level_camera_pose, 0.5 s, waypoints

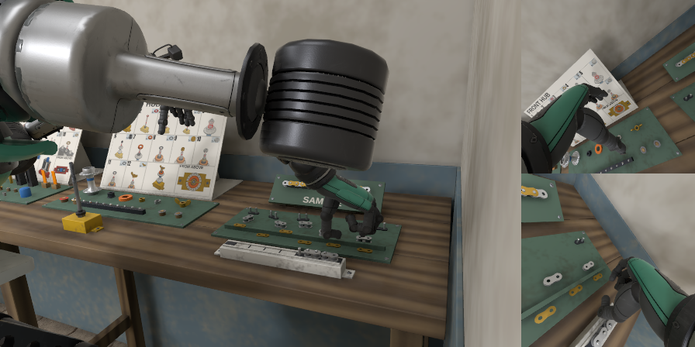R 145 329 671, -1 100 1, 100 0 4, 18, tips 16 24 107, 17 70 108, 6 44 74, -10 40 66, -21 39 60. L -218 147 989, 0 100 0, -43 0 -90, 96, tips 15 12 123, 21 -106 124, 4 -106 125, -13 -107 122, -28 -104 102. Base. Camera 370, -2 28 96, 100 6 0
R536582418499600501600500504018t500500500i500500500m500500500r500500500l500500500 L446537497500600500457500410096t500500500i500500500m500500500r500500500l500500500 B500500500

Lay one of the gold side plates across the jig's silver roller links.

R544587420500600500591500459019
